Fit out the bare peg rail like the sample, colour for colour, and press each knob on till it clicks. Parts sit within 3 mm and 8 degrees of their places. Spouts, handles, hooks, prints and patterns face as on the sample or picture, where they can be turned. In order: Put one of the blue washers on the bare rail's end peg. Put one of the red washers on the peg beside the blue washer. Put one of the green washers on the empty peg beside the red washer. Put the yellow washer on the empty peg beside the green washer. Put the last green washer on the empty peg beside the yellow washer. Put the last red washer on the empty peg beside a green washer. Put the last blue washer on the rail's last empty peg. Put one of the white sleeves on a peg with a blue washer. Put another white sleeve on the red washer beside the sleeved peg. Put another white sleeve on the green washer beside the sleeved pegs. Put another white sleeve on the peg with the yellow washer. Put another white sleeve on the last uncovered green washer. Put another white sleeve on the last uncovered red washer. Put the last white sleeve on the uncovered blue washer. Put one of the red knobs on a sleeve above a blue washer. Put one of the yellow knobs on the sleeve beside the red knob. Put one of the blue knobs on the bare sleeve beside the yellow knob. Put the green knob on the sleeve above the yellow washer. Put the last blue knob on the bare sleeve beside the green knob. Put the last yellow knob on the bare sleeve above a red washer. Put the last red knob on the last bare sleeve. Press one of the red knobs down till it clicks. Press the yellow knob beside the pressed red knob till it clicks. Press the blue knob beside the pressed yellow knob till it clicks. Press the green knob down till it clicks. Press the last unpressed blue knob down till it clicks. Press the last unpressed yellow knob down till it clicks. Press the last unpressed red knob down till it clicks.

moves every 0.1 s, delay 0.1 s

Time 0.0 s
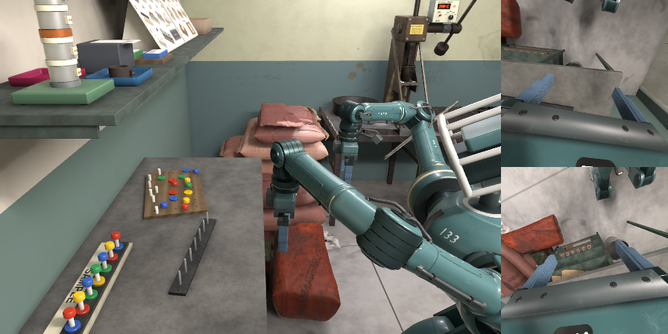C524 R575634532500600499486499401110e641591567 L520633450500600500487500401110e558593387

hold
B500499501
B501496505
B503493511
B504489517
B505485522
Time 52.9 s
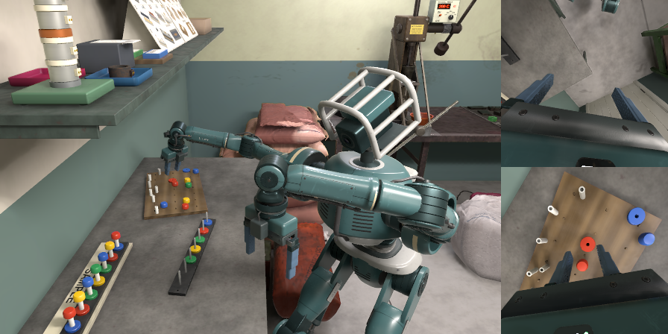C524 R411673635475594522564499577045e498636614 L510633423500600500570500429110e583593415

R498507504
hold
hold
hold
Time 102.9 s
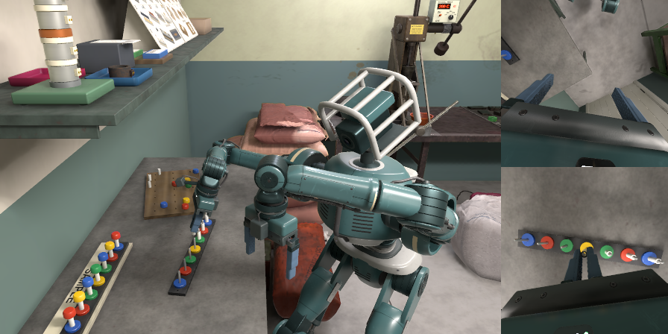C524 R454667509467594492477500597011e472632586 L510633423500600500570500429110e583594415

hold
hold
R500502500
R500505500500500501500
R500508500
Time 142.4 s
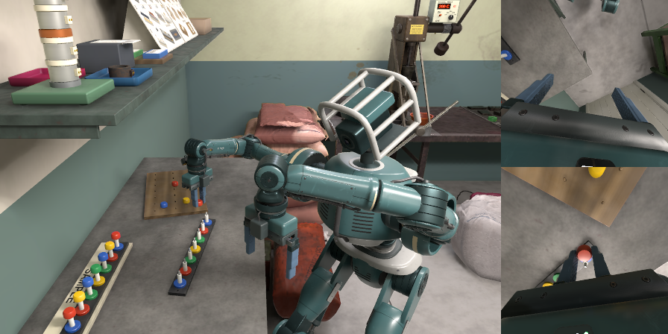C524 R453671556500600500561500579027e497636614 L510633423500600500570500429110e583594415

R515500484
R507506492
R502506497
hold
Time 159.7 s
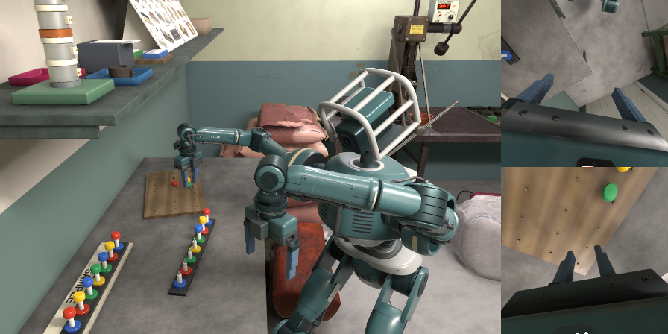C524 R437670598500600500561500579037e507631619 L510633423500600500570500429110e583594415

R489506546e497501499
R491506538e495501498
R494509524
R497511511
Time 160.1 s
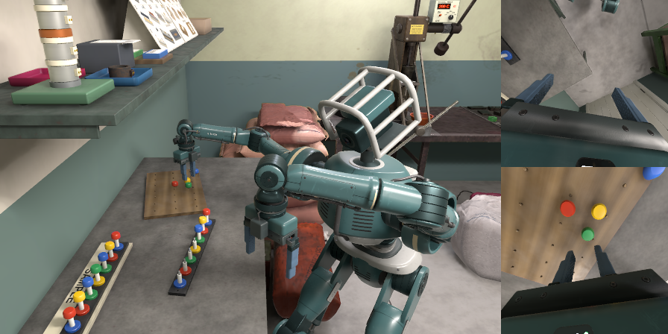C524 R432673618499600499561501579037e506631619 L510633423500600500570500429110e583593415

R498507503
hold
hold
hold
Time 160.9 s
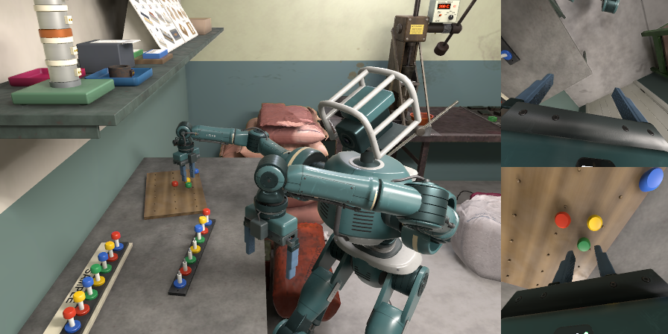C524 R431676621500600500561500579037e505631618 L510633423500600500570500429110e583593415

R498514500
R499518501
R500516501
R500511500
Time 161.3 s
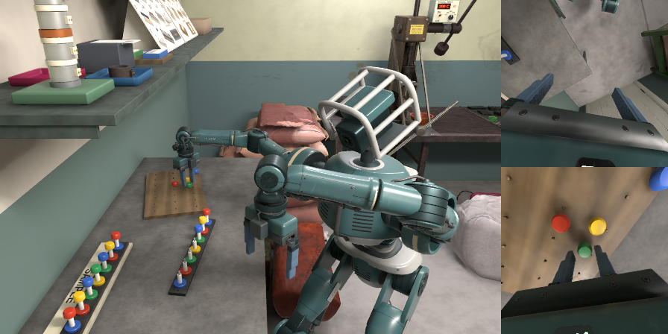C524 R431681621500600500561500579037e505632618 L510633423500600500570500429110e583593415

hold
hold
R500500500500500500484
hold
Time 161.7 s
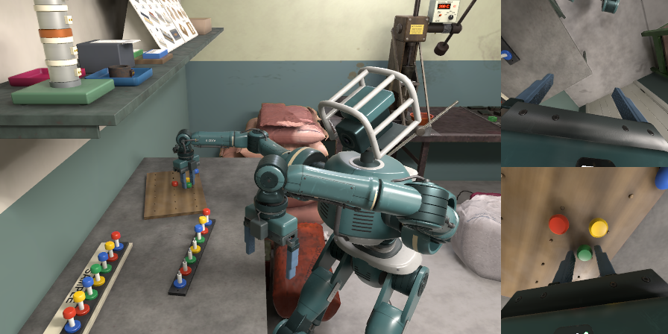C524 R431684621500600500561500579037e505632619 L510633423500600500570500429110e583593415

hold
hold
R500499500
R500493499
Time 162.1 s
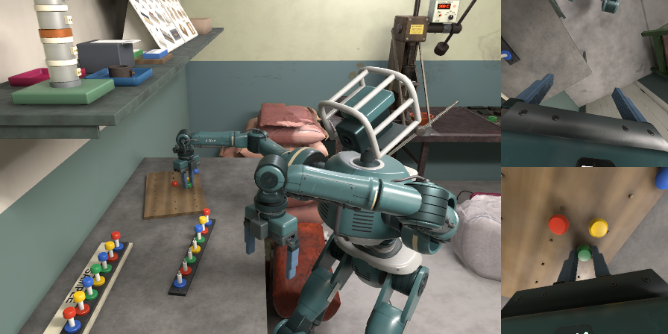C524 R431684622500600500561500579027e505632619 L510633423500600500570500429110e583593415

R501487496
R503481484
R506480470
R509485457e502502501
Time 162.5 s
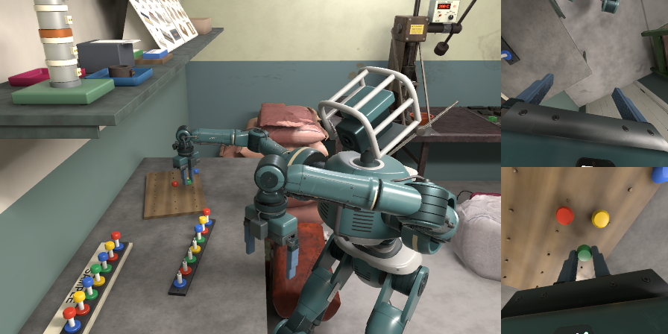C524 R432678617500600500561500579027e506631619 L510633423500600500570500429110e583593415

R510491449500500500500e502505501
R510494445
R510494444
R511495445
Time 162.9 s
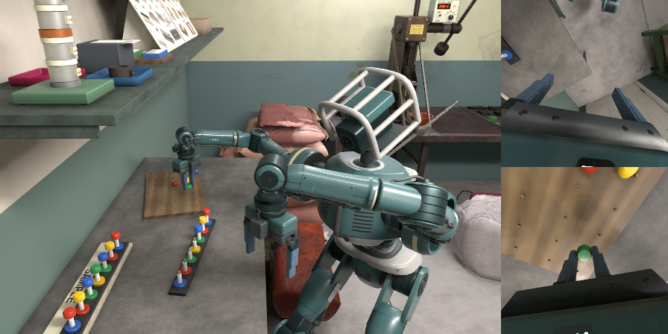C524 R436674595500600501561499579027e506632619 L510633423500600500570500429110e583593415

R511495445
R511495445
R510495445
R510495445
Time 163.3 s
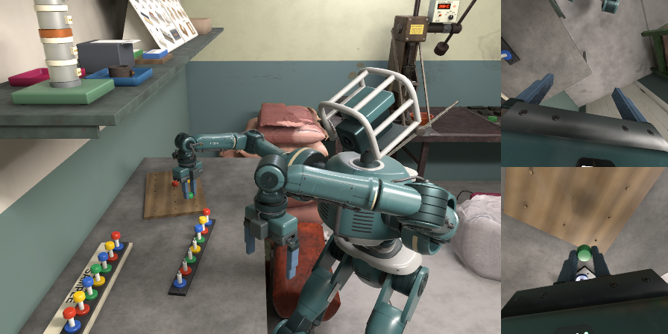C524 R441672571500600501561499579027e501632616 L510633423500600500570500429110e583593415

R511495445
R511495445499500501500
R511495445
R511495445
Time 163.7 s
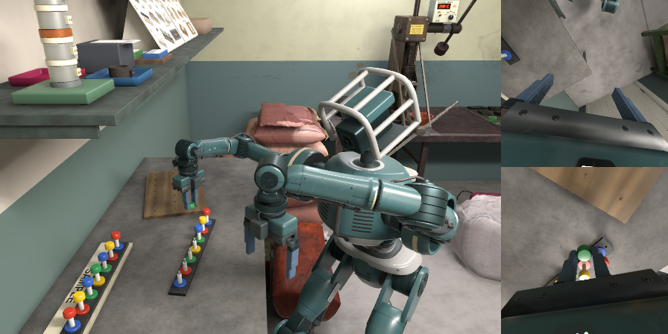C524 R446669547500600500561500579027e490633608 L510633423500600500570500429110e583593415

R510495444
R510495445
R510495446e472502459 Le500501500
R510499450e477500460
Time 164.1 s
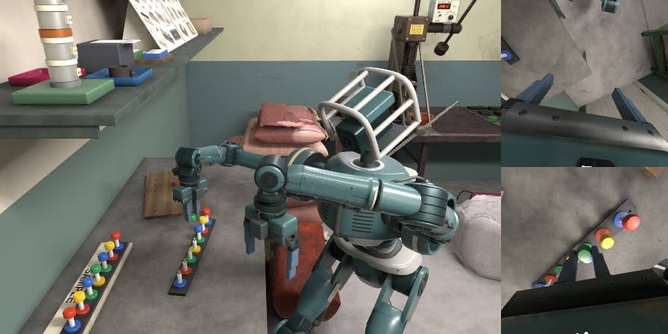C524 R451667524500600500561500579027e476636593 L510633423500600500570500429110e583593415

R508503457
R505510473
R502513489
R501509498
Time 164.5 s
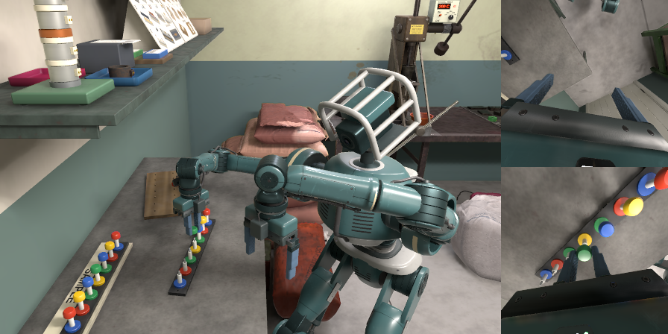C524 R454669509500600500561500579027e469636579 L510633423500600500570500429110e583594415

hold
hold
hold
R500502501
R501504501
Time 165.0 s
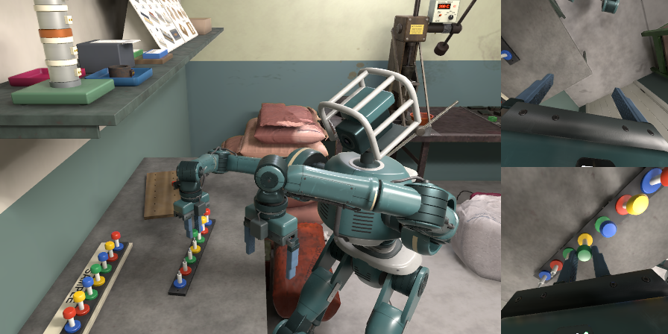C524 R454671508500600500561500579027e469637579 L510633423500600500570500429110e583594415

R501506501
R500506501
R500507501
R500507500
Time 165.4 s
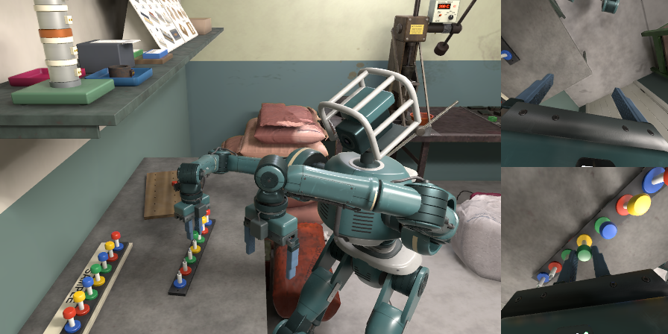C524 R454673509500600500561500579027e469638580 L510633423500600500570500429110e583594415

R500506500
R500504500
R500502500
hold
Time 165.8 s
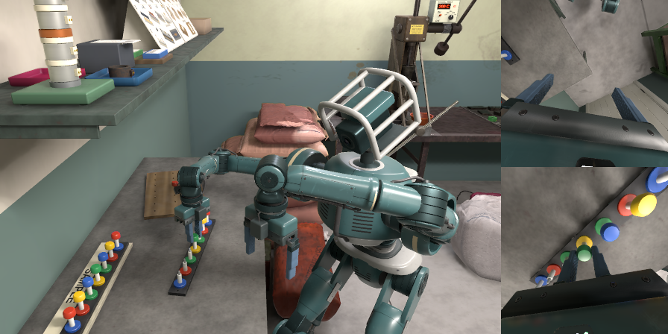C524 R454676509500600500561500579027e469638580 L510633423500600500570500429110e583594415

hold
R500501500501500501510
hold
R500495500
R500486501
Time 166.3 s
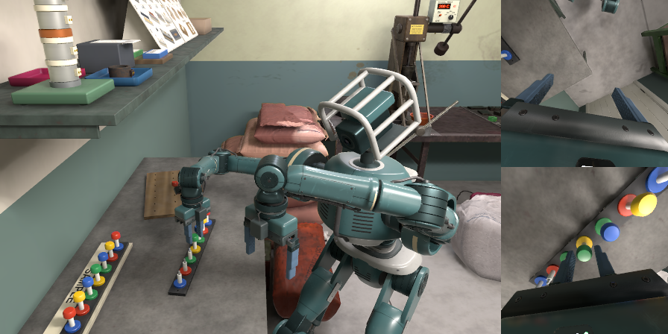C524 R455676509500600501561500579037e469638580 L510633423500600500570500429110e583594415

R500474504
R499468511
R496475528501498501500
R494488544501497501500
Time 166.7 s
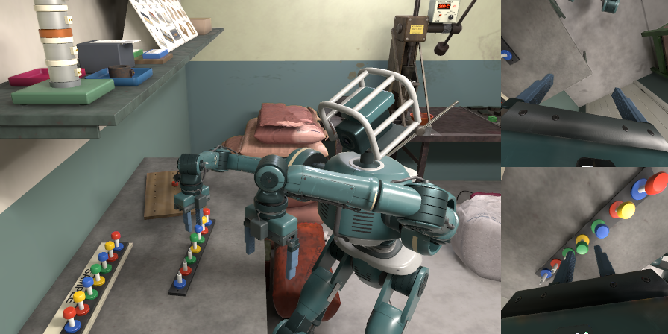C524 R454665512499600501560500580037e469636580 L510633423500600500570500429110e583594415

R493497552501496502500
R493502554502496502500
R494503553502496502500
R493503553502496502500
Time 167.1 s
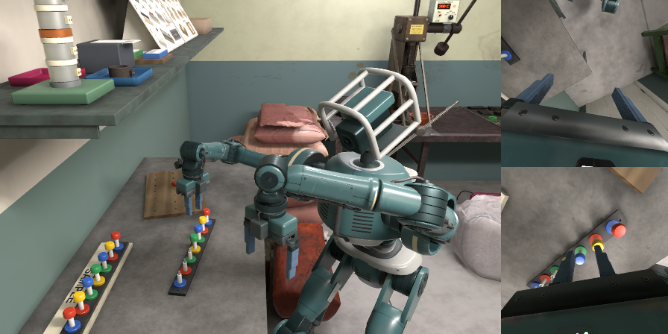C524 R451664532496600502556500583037e479635596 L510633423500600500570500429110e583594415

R493503553502497502500
R493504553502497502500e533498529
R493503553502496502500e534499526
R494503553502496502500e532501522
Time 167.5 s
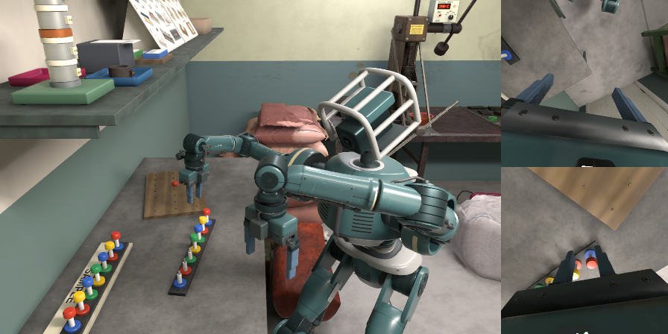C524 R448666557493600504551500586037e493633611 L510634423500600500570500429110e583594415

R494504554502496502500e533495519
R493504553501496502500e534489517
R493503554501497502500e531492514
R494502553502496502500
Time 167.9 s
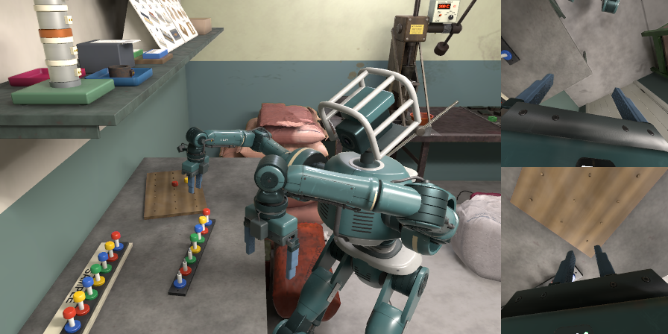C524 R445667580489599506546500589037e508631620 L510634423500600500570500429110e583594415

R493503553502496503500
R493504552501496503500
R494503552501496502500e516502505
R494503553502496502500e513504504
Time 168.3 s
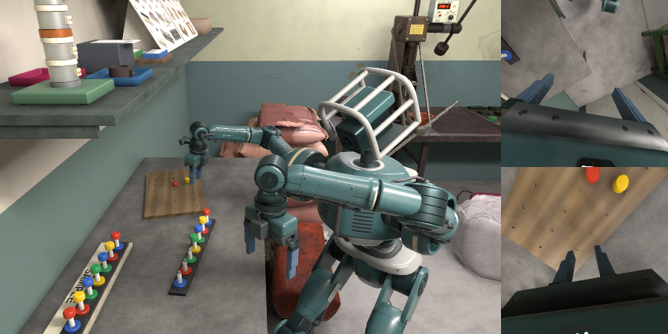C524 R442668603485599507541500591037e518630623 L510633423500600500570500429110e583594415

R493503553502497502500e508502502
R493503553501497503500e507501502
R493503552501496503500e502502501 Le500501500
R493504552501496503500e497501500
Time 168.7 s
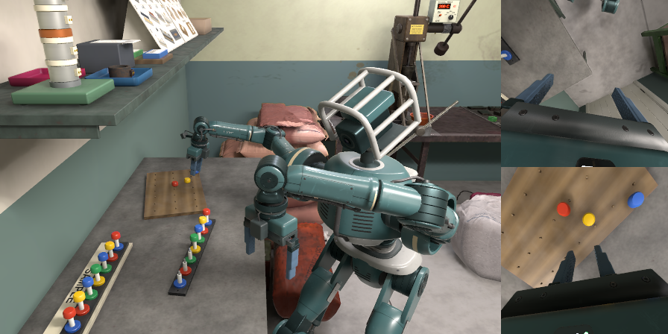C524 R438669626481598507536500593037e522631625 L510633423500600500570500429110e583593415

R493504553502496502500e494503498
R493503551501496502500e488501497
R494504548501496502500e484501496
R494504542501497503500e485502495
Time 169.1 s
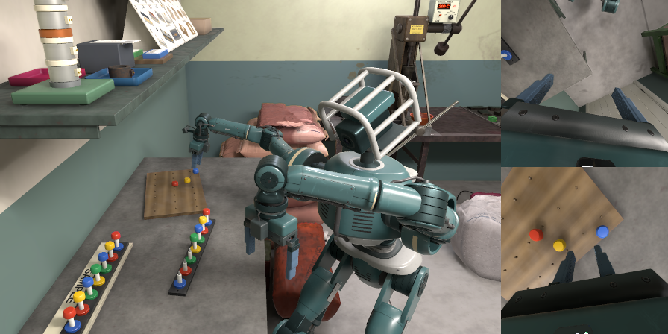C524 R436671649477597507531500595037e519632624 L510633423500600500570500429110e583594415

R496507528501498502500e489503496
R497509512
R498507503
hold
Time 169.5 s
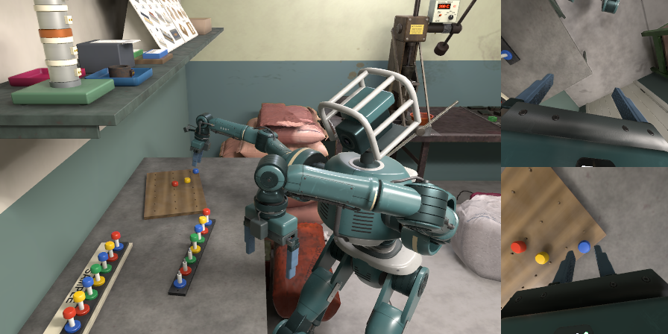C524 R434674659475597507529500596037e514633622 L510633423500600500570500429110e583594415

hold
hold
R498503500
R497508500
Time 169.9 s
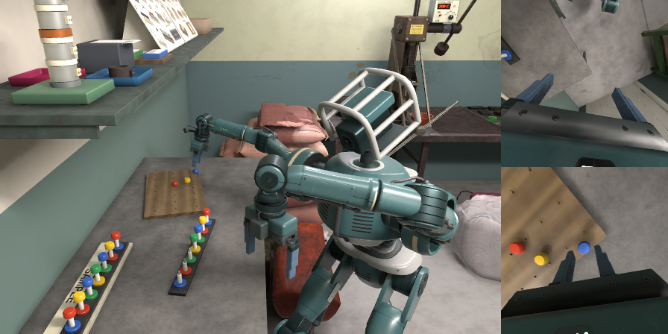C524 R434675659475597508529500596037e514633622 L510633423500600500570500429110e583594415

R497515499
R498518499
R499515500
R500510500
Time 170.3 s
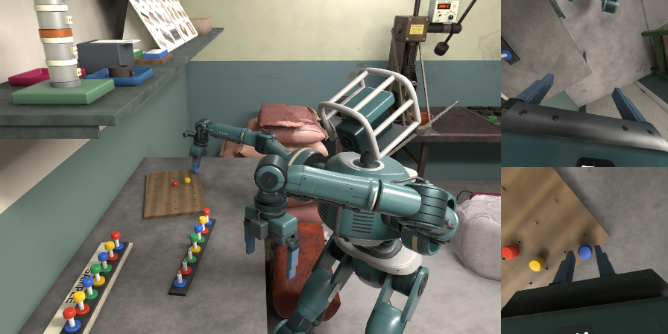C524 R433681659475597508529500596037e514635622 L510633423500600500570500429110e583594415

R501505500
hold
hold
R500500500500500500485
hold
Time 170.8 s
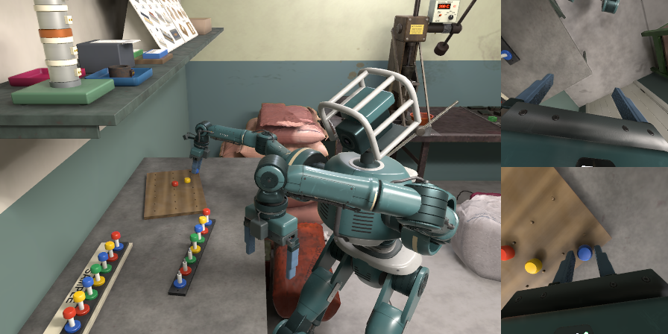C524 R433683659475597507529500596037e514636622 L510633423500600500570500429110e583594415

hold
hold
R500499500
R500494499
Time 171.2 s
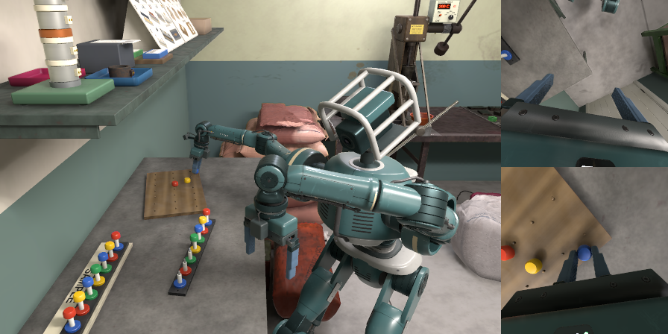C524 R433683659475597507529500596027e514636622 L510633423500600500570500429110e583594415

R500487495
R502484482
R504484467
R505489454e519500506
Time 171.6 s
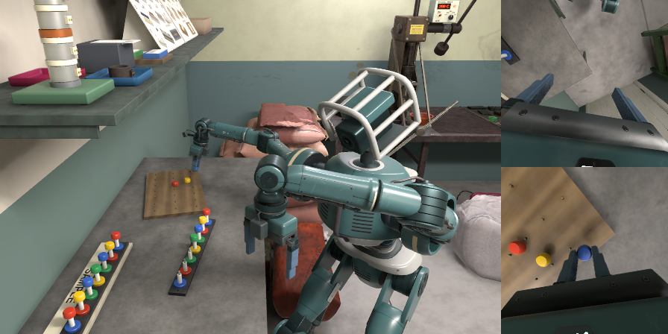C524 R434678654475597508529500596027e516634623 L510633423500600500570500429110e583594415

R505494447500500500500e516503505
R505496444
R506496444
R507497444
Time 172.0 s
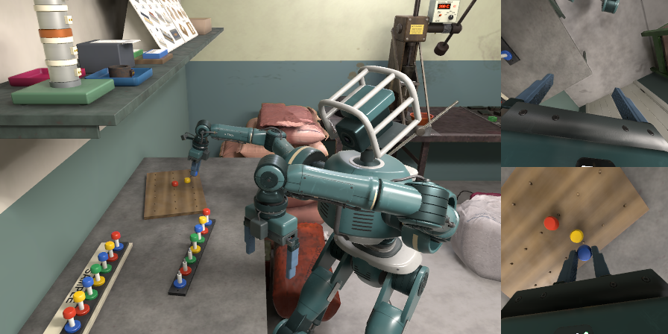C524 R436674631475596508529499596027e523633625 L510633423500600500570500429110e583593415

R506497444
R506496444e496500499
R505496443500500500500e491501498
R505496444e484502496
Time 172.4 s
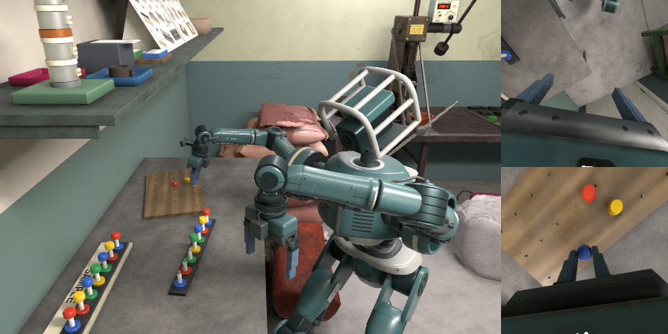C524 R439673610475597508529499596027e524632625 L510634423500600500570500429110e583593415

R506495444
R506496444
R505497444499500500500
R505496444
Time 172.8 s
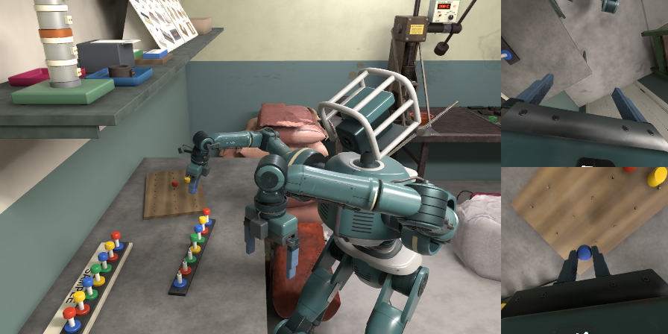C524 R442671583475597508529499596027e516632623 L510633423500600500570500429110e583594415

R506496443
R506496443
R506496445
R506496445
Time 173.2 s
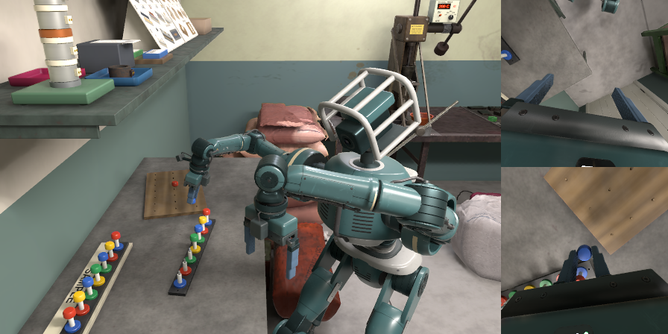C524 R444670561475597508529499596027e501632616 L510633423500600500570500429110e583594415

R506496444500500501500
R506496444
R506496444
R506496443e464504453 Le499500500
